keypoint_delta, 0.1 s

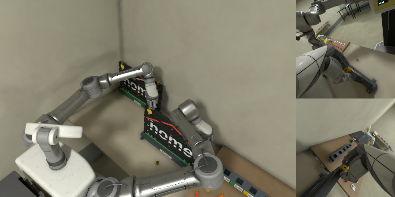R 335 940 705, 0 100 -1, 92 0 -40, 26, tips 15 29 134, 26 72 135, 7 72 135, -11 44 71. L 51 939 955, 0 100 0, -38 0 93, 26, tips 15 -29 134, 26 -72 135, 7 -71 134, -11 -44 65. Base. Camera 1270, 3 68 74, 100 -4 0

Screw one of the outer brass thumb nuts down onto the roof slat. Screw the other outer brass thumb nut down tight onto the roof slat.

R500499500502501494497501506t500500500i500500500m500500500r500500501 L500500500498500493502500505t500499500i500500500m500500500r500500500 B500500500
